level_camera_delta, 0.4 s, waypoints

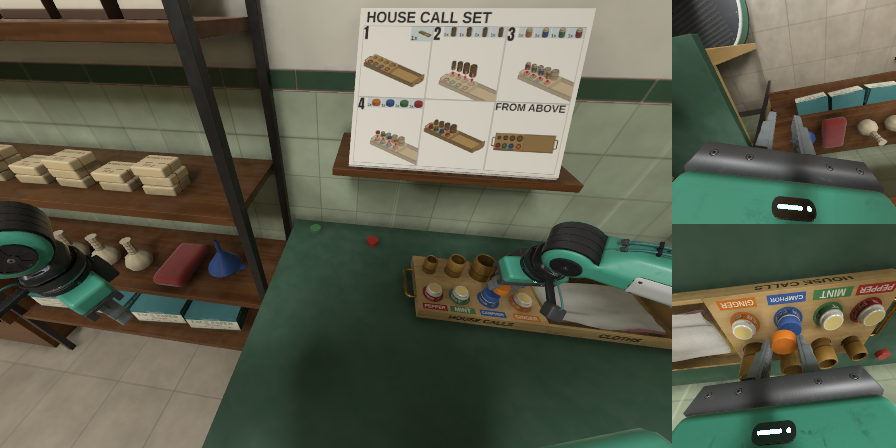R 392 499 369, 2 94 35, -100 0 6, 36. L -389 416 249, -1 99 13, -88 -7 47, 24. Base. Head -8 40. Camera 1416, 0 64 76, 100 0 0

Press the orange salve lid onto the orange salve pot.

R561509491500500500490 L500500500 B500500500
